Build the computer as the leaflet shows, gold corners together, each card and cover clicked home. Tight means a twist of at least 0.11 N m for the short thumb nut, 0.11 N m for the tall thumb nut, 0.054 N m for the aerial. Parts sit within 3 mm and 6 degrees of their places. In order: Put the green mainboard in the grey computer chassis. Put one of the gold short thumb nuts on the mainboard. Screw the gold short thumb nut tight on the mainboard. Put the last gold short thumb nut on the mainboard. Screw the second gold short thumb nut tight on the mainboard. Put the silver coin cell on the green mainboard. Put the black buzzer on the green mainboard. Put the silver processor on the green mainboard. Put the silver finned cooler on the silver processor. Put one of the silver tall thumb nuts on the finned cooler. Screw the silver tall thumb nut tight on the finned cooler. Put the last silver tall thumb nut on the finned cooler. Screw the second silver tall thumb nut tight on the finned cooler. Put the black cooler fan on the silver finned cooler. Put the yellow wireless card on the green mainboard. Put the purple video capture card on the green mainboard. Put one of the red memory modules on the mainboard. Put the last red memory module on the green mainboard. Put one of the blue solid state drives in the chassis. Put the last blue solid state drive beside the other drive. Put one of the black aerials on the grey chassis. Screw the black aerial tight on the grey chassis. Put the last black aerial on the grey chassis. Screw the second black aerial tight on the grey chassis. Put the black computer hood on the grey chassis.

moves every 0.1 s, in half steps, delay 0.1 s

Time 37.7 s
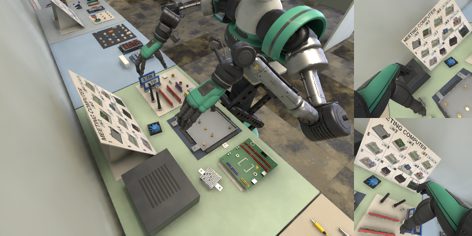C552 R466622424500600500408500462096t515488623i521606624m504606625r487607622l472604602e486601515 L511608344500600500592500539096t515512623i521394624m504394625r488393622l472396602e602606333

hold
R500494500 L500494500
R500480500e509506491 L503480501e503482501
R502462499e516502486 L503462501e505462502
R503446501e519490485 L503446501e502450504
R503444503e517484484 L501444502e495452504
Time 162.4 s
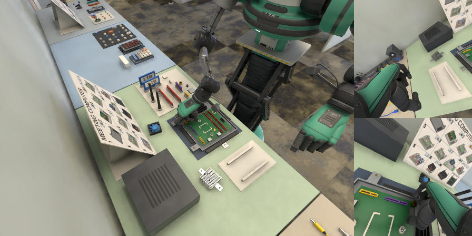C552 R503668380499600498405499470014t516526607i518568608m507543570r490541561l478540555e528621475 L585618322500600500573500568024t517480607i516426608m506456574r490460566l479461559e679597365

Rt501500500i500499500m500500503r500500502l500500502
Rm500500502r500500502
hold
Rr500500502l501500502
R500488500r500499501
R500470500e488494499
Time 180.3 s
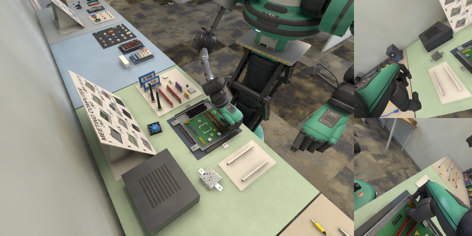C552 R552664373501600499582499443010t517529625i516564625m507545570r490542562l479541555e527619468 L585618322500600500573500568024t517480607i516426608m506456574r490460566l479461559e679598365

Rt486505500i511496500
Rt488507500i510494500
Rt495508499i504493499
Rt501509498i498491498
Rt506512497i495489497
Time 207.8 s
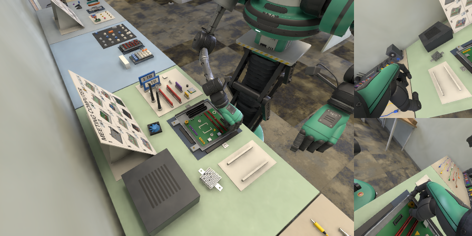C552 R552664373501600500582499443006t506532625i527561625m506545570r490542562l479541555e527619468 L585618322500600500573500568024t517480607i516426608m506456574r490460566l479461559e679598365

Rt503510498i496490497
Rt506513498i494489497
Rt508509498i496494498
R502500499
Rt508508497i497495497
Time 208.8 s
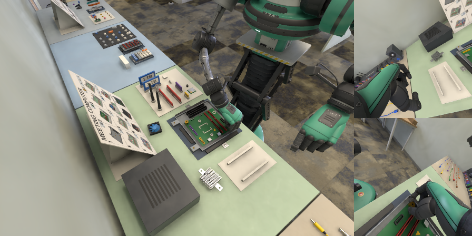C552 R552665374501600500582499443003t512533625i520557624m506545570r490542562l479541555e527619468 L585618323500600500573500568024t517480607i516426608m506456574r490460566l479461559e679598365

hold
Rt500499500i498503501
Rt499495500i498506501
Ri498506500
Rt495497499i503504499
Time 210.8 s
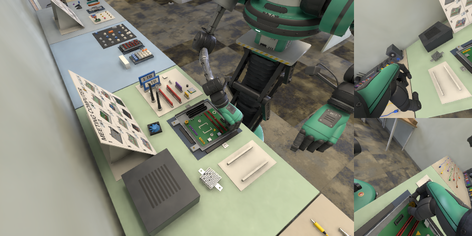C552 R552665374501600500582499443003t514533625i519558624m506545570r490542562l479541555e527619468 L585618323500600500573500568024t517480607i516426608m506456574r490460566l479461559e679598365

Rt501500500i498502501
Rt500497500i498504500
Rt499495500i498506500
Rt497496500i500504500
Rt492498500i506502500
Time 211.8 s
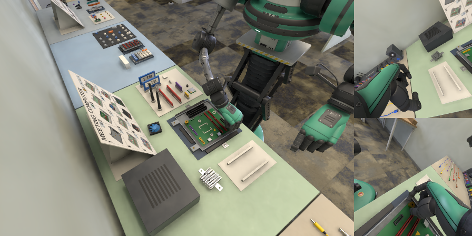C552 R552664373501600500582499443003t505534625i528558625m506545570r490542562l479541555e527619468 L585618323500600500573500568024t517480607i516426608m506456574r490460566l479461559e679598365

R499500498t507512498i494489497
Rt508509499i496494498
Rt508508498i497495498
Ri497495498
Rt508509497i496495497
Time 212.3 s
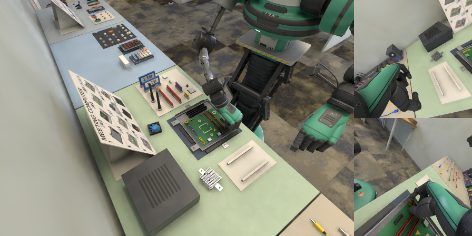C552 R552664373501600500582499443000t508535625i524555624m506545570r490542562l479541555e527619468 L585618323500600500573500568024t517480607i516426608m506456574r490460566l479461559e679598365

Rt509509497i496494497
Rt509510496i496493496
Rt508511496i496492497
Rt506512496
Rt505512496
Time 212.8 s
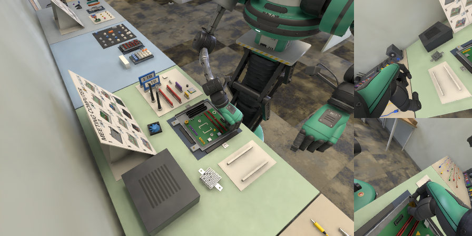C552 R552665374501600500582499443003t515533625i517558625m506545570r490542562l479541555e527619468 L586618323500600500573500568024t517480607i516426608m506456574r490460566l479461559e679598365

Rt500498500i499503500
Rt499495500i499506500
Rt497495500
Rt494497500i504503500
Rt489501500i509499500
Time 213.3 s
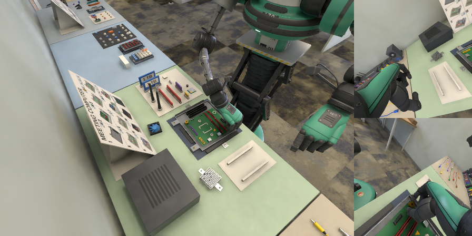C552 R552665373501600499582499443010t516529625i515564625m507545570r490542562l479541555e527619468 L585618322500600500573500568024t517480607i516426608m506456574r490460566l479461559e679598365

Rt487505500i512496500
Rt490507500i509494500
R500500500t496508499i503493499
Rt502510499i497490498
Rt506512498i494489497
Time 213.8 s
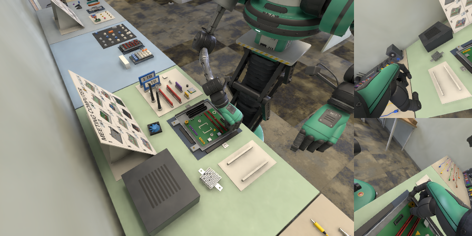C552 R552665373501600500582499443001t505534625i528557624m506545570r490542562l479541555e527619468 L585618323500600500573500568024t517480607i516426608m506456574r490460566l479461559e679598365

Rt508509498i495493498
Rt508508498
Rt508508498i497495498
Rt508509497i497495497
Rt508509497i496494497
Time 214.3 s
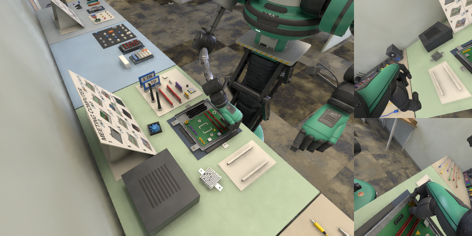C552 R552665373501600500582499443001t508534625i523555625m506545570r490542562l479541555e527619468 L585618323500600500573500568024t517480607i516426608m506456574r490460566l479461559e679598365

Rt509510496i496494497
Rt508511496i496493497
Rt508512496i497492497
hold
Rt500499499i498503500
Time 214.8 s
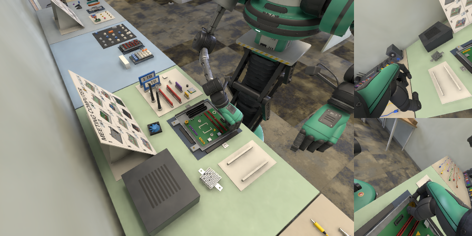C552 R552665374501600500582499443003t517533625i517558625m506545570r490542562l479541555e527619468 L586618323500600500573500568024t517480607i516426608m506456574r490460566l479461559e679598365

Rt499496500i499505500
Rt499495500i499506500
Rt496497500i502504500
Rt491499500i507501500
Rt487504500i511497500
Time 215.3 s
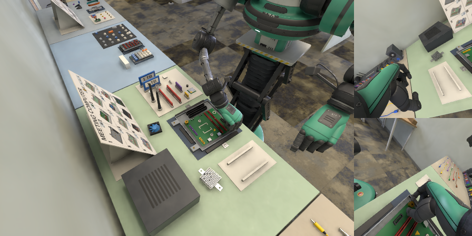C552 R552665373501600499582499443011t515529624i517564625m507545570r490542562l479541555e527619468 L585618322500600500573500568024t517480607i516426608m506456574r490460566l479461559e679598365

Rt488506500i511494500
Rt494508500i506493500
Rt500509499i499491499
Rt505511498i494489497
Rt507512498i494490497
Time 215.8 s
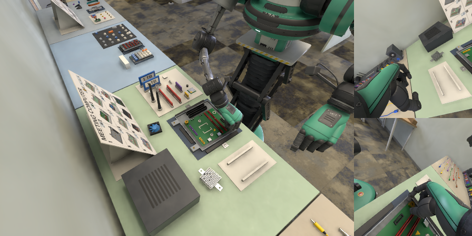C552 R552665373501600500582499442000t505535625i527555624m506545570r490542562l479541555e527619468 L585618323500600500573500568024t517480607i516426608m506456574r490460566l479461559e679598365

Rt508508499i496494498
Rt508508498i497495498
Ri497495497
Rt508509497i496495497
Rt509510497i496494497
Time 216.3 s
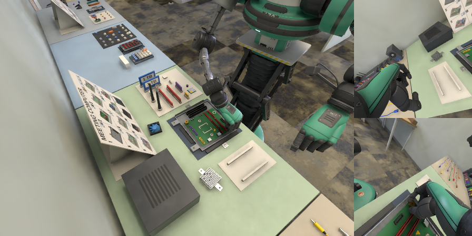C552 R552665373501600500582499443000t508535625i523555624m506545570r490542562l479541555e527619468 L585618323500600500573500568024t517480607i516426608m506456574r490460566l479461559e679598365

Rt509510496i495493497
Rt509511496i496493497
Rt508511496
hold
Rt501507497i500495498
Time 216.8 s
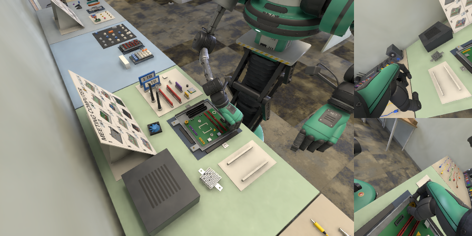C552 R552665374501600500582499443003t516533624i517558624m506545570r490542562l479541555e527619468 L586618323500600500573500568024t517480607i516426608m506456574r490460566l479461559e679598365

Rt500499499i499503500
Rt500495500i499507501
hold
Rt499497500i499504500
hold
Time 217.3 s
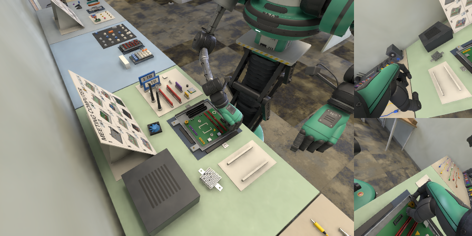C552 R552665373501600499582499443010t517529624i516564625m507545570r490542562l479541555e527619468 L585618322500600500573500568024t517480607i516426608m506456574r490460566l479461559e679598365

Rt498499500i500501500
Rt501500500i500500501
Rt499500500m500500502r500499501l500500501
Ri499500500r500498504l500500502
Rm500500502
R500494500t500499501i500502500m500500502r500500502l500500502
R500484500t500499500r500500501
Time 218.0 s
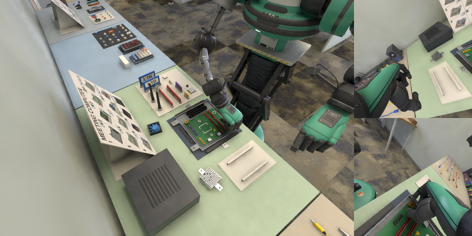C552 R552665373501600499582499443011t515528624i515565625m507545572r490540565l478540557e527619468 L585618322500600500573500568024t517480607i516426608m506456574r490460566l479461559e679598365

R500478500t500499500i500501500m500499501
R500476500m500499501l500499501
R500482500
R500490500
Rl501499501
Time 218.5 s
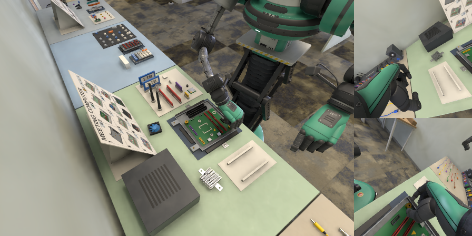C552 R552660373501600499582499443013t515527624i515566625m507544574r490540566l478540559e526618468 L585618322500600500573500568024t517480607i516426608m506456574r490460566l479461559e679598365

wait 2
Rt500498500i500502500
Rt500490502i499512502
Rt500477502i499526501
Rt500468500i500532499
Rt500471497i501526496
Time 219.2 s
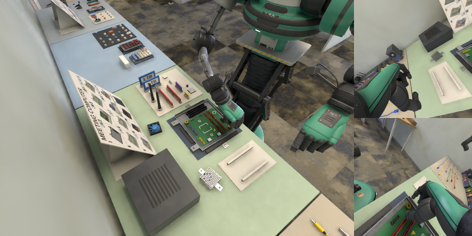C552 R552660373501600499582499443029t515517626i514579627m507544574r490540566l479539560e526618467 L585618322500600500573500568024t517480607i516426608m506456574r490460566l479461559e679598365

hold
hold
hold
hold
Rt500505501i500495500
R502500499502502499500t500510501i500490500
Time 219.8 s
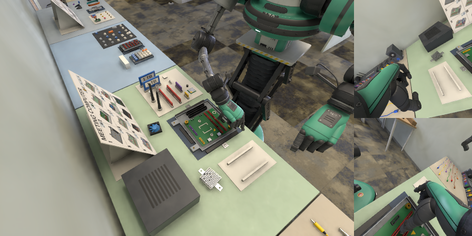C552 R552660373501600499582499443069t515488623i515601625m507544574r490540566l479539560e526618467 L585618322500600500573500568024t517480607i516426608m506456574r490460566l479461559e679598365

Rt500513501i500491500
Rt500511498i500495498
Rt500511492i500493490
Rt500512485i500489483
Rt501510485i501490484
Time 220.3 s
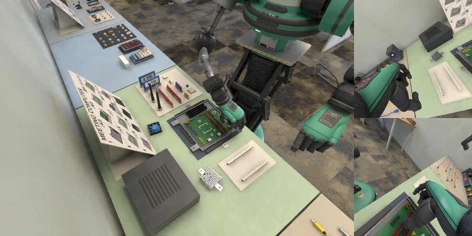C552 R552660373501600500581499442045t515506622i515587624m507544574r490540566l479539560e526618467 L585618322500600500573500568024t517480607i516426608m506456574r490460566l479461559e679598365

Rt501510490i501491491
Rt501512495i501490497
Rt501510498i501494499
Rt501503499i501495500
hold
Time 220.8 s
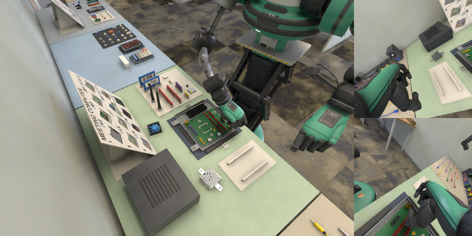C552 R552660373501600500581499442018t516523607i517570607m507544574r490540566l479539560e526618467 L585618322500600500573500568024t517480607i516426608m506456574r490460566l479461559e679598365

hold
Rt500501500i500499500
Rt500503500
Rt500502500
Ri500497499r500500499l500500499
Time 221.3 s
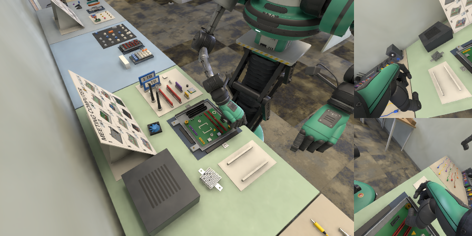C552 R552660373501600500581499442016t517525606i517568608m507544574r490540566l479539560e526618467 L585618322500600500573500568024t517480607i516426608m506456574r490460566l479461559e679598365

Rt500501500i500499500l500501500
R500504500i500501500
R500510500
R500514500i500501500
R500516500l500499500
R500516500
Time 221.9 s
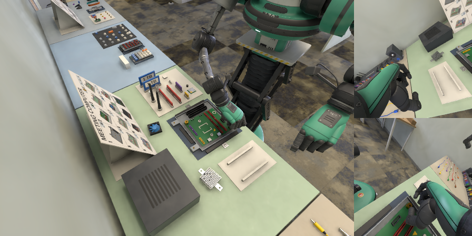C552 R552662373501600500581499442014t517526606i517568608m507544574r490540566l479540560e527618467 L585618322500600500573500568024t517480607i516426608m506456574r490460566l479461559e679598365

R500514500
hold
Rr500500501
hold
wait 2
R500510500
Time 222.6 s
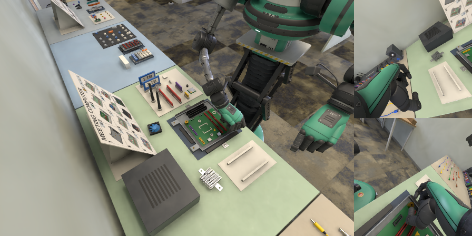C552 R552664373501600500581499442014t517526606i517568608m507544574r490540566l478539560e527619467 L585618322500600500573500568024t517480607i516426608m506456574r490460566l479461559e679598365

R500518500501502502500
R500514500
R500504500
hold
Rt500503500i500497500
Rt500505500i500495500
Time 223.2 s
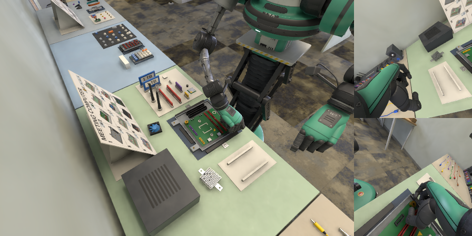C552 R552667373501600501581500441014t517526606i517568608m507544574r490540566l478539560e528619467 L585618322500600500573500568024t517480607i516426608m506456574r490460566l479461559e679598365

hold
Ri501495500
Ri501495500
Rt500496500i500495500
Rt500496500i500495500
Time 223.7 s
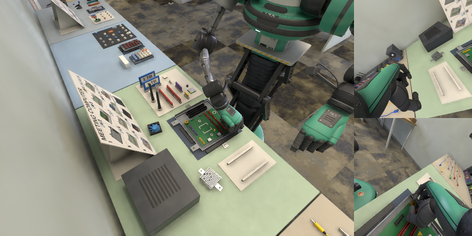C552 R552667373501600501581500441006t517531606i518560608m507544574r490540566l478539560e528619467 L585618322500600500573500568024t517480607i516426608m506456574r490460566l479461559e679598365

Rt501503498i501497498r500501499
Rt502513495i502490494m500500498r500500497l501501498
Rt502520491i503484489m500500497l501500497
Rt502520490i504482488m500500497r500500497l501500497
Rt502521489i504480486m500500497r500500497l501500497
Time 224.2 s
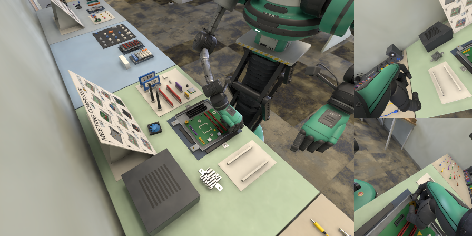C552 R552667373500600501581500441005t518531606i519560608m507544572r490540564l479539558e528619467 L585618322500600500573500568024t517480607i516426608m506456574r490460566l479461559e679598365

Rm500500497r500500497
Rm500500497r500500497l500500498
Rm500500497r500500497l500500498
hold
Rm500500497r500501498l500501498
hold
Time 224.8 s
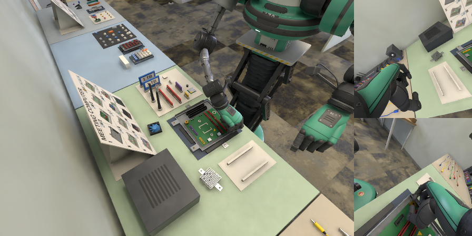C552 R552667373500600501581500441005t517532607i518560609m507544567r490540559l479539554e528619467 L585618322500600500573500568024t517480607i516426608m506456574r490460566l479461559e679598365

Rm500500497r500501498l500501498
R500502500500502500500
R500502500500514500500
R500502500500526500500m500501499r499501499l500501499
R500502500500532500500
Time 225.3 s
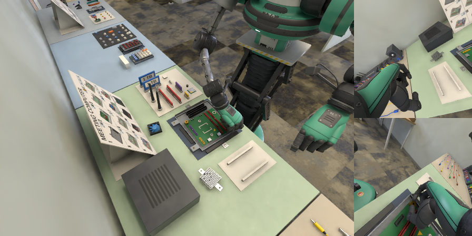C552 R552667373500600501579500438005t517532607i518560609m507544563r491541557l478541551e528620468 L585618322500600500573500568024t517480607i516426608m506456574r490460566l479461559e679598365

R500502500500534500500
R500500500500534500500r500502500
R500500500499534498500
R500500500499534498500
R500500500498534501500
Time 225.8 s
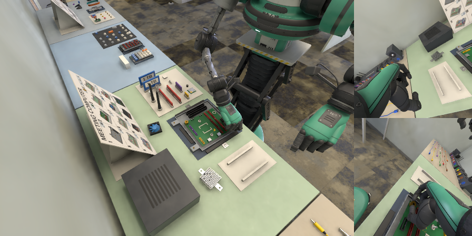C552 R552667373501600501558500418005t516532607i518560609m507545562r490543556l478541551e531623474 L585618322500600500573500568024t517480607i516426608m506456574r490460566l479461559e679598365

R500500500499532503500
R499500498500532500500e508506514
R499500498500534500500e499502512
R500500500500532500500
R498500501500520500500
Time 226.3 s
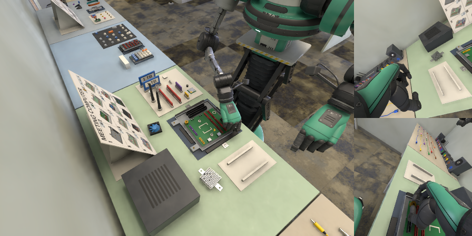C552 R552667373500600501531500405005t515532607i518560609m507545562r490543556l478541551e533625478 L586618322500600500573500568024t517480607i516426608m506456574r490460566l479461559e679597365

hold
Rt506520488
hold
hold
R500500500500512500500
R500500500500526500500
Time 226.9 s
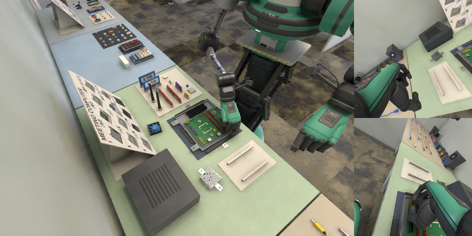C552 R552667373500600501522500403005t515532607i518560609m507545562r490543556l478541551e534626479 L585618322500600500573500568024t517480607i516426608m506456574r490460566l479461559e679598365

R500500500500532500500
R498500501500532500500t507520487e513506505
R498500501500532500500e501500502
R498500501500530500500
R500500500500520500500
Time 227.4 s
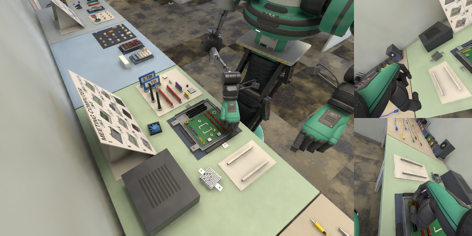C552 R552667373501600501497501400005t514533607i519560609m507545562r490543556l478541551e538627480 L586618322500600500573500568024t517480607i516426608m506456574r490460566l479461559e679598365

hold
hold
R501500502500512500500
R501500502500526500500
R500500500500532500500
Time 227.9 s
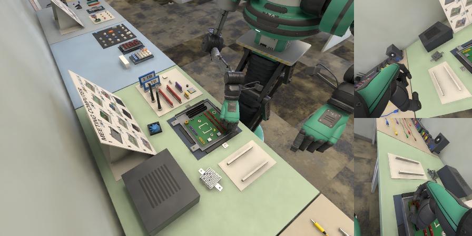C552 R552667373501600501485501401004t514533607i519560609m507545562r490543556l478541551e541628480 L585618322500600500573500568024t517480607i516426608m506456574r490460566l479461559e679597365

R500500500500534500500t508520487i504480487
R501500502500534500500
R501500502500530500500
R501500502500520500500
hold
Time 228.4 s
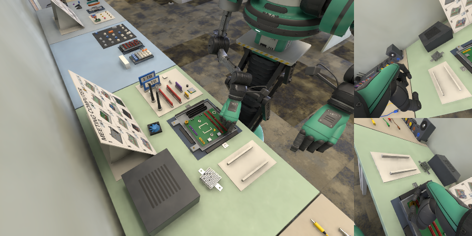C552 R552667373501600500458501409004t514533607i518560609m507545562r490543556l478541551e549630479 L585618322500600500573500568024t517480607i516426608m506456574r490460566l479461559e679597365

hold
Rt507516491i503484491
Rt503506497i501494497
Rt500499500i500501500
R500500500t500498500
Rt500498500i500503500
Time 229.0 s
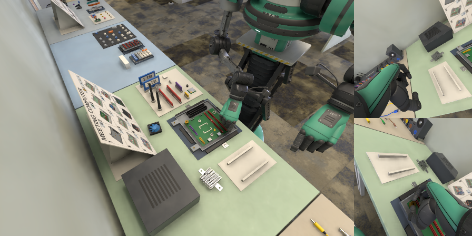C552 R552667373501600500455501411005t515532607i518560609m507545562r490543556l478541551e550630479 L585618322500600500573500568024t517480607i516426608m506456574r490460566l479461559e679597365

Rt500497500i500503500
Rt500495500i499507500m500499503r500499502l500499501
Rt501496500m500499507r500500504l501498505
Rt502497499i499504499m500499509r500499504l500499504
Rr500499503l500499503
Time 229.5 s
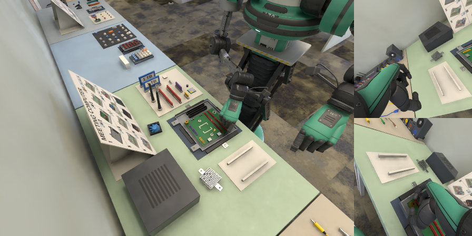C552 R552667373501600500454501411013t515527607i518567609m507544566r490542558l478540552e550630479 L585618322500600500573500568024t517480607i516426608m506456574r490460566l479461559e679597365

Rm499500505r500497504l500499504
Rt501500500r500498504l501499504
Rm500500502l501500504
Rr500500502
Rr500500502
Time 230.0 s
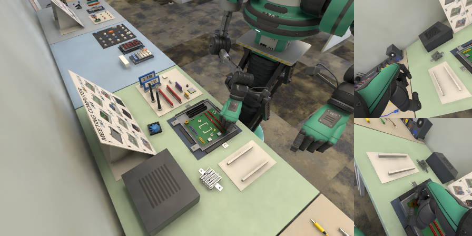C552 R552667373501600500454501411015t517526606i517568608m506543574r490540564l479539559e550630479 L585618322500600500573500568024t517480607i516426608m506456574r490460566l479461559e679597365

R500500500500498500500
R500498500500486500500
R500498500500472500500
R498498501500464500500
R498500501500464500500
R500500500500464500500e458490504
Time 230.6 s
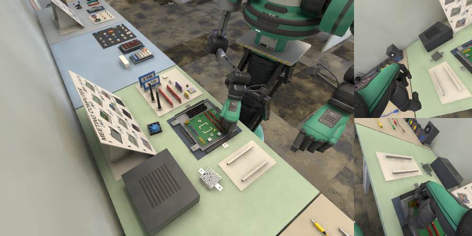C552 R552667373501600501470501405015t517526606i517568608m506543574r490540566l479539560e546629480 L585618322500600500573500568024t517480607i516426608m506456574r490460566l479461559e679597365

R500498500500466500500
R500498500499466498500
R500500500499464498500
R500500500500464500500
R498500501500464500500
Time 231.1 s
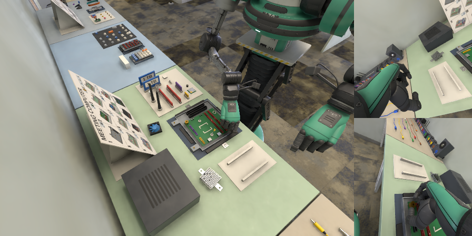C552 R552667373500600501501501400015t517526606i517568608m506543574r490540566l479539560e536626480 L585618322500600500573500568024t517480607i516426608m506456574r490460566l479461559e679598365

R500498500499464498500
R500498500499466498500
R500498500500466500500
R500500500500464500500
R500498500500464500500
